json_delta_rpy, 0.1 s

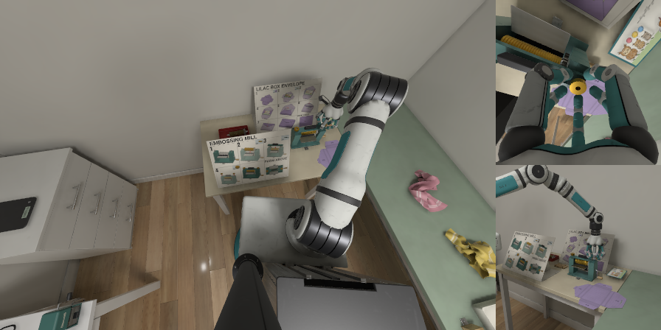R 681 -226 152, 0 0 -100, -28 -96 0, 40, tips 0 -28 146, 26 -8 146, 17 23 146, -16 22 146, -27 -9 147. Base. Camera 6 189 921, 44 3 -90, 6 -100 0

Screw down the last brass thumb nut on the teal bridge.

{"arm": {"rotation": {"roll": 0.0, "pitch": 0.0, "yaw": 11.3}}}
